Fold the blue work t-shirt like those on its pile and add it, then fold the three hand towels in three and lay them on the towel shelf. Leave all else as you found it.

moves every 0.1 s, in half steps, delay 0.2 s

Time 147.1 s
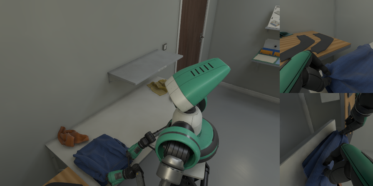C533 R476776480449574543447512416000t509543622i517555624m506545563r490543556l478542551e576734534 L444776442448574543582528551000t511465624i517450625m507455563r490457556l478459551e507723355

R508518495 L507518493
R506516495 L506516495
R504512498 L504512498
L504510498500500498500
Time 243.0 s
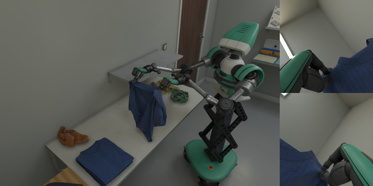C533 R485679582440557444458418461000t514531624i518543623m506545563r490543556l478542551e597695650 L531680545429557459549582529000t513466624i517450625m506455563r490457556l478458551e636697514

hold
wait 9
Le497484492
Le497470486
R502500500 L502500500e499470486
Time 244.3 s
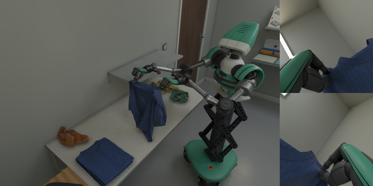C533 R485679582440557444458418461000t514531624i518543623m506545563r490543556l478542551e597695650 L531680545429557459549582529000t513466624i517450625m506455563r490457556l478458551e636696513

R506508503 L506508503e501490494
R511520509502500498500 L511520509502500498500e504512502
R513528513 L513528511502500496500
R515526515502500498500e508528525 L515528513
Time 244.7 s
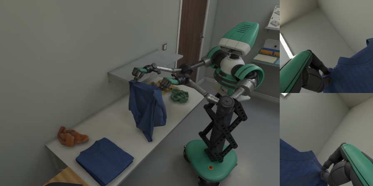C533 R486681583440557445458418461000t514531624i518543623m506545563r490543556l478542551e598697651 L531681545429557459549582529000t513466624i517450625m506455563r490457556l478458551e636693512

R518532517502500498500e507528536 L517532515502500498500
R518534517502500498500e508526539 L518534517502500498500
R520538518502500498500 L520536518502500496500
R522540518504500496500 L522540520502500496500
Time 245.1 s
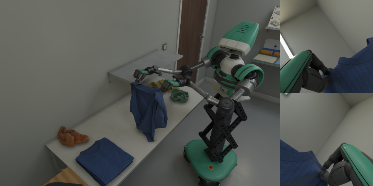C533 R488686585441559446457419460000t514531624i518543623m506545563r490543556l478542551e599701656 L534687547430559459551581530000t513466624i517450625m506455563r490457556l478458551e637696512

R524544520504500496500 L522542520502500496500
R524544522504500496500 L524544522502500496500
R524548524 L524546524504500496500
R524548526504500498500 L526548526504500496500e507516505
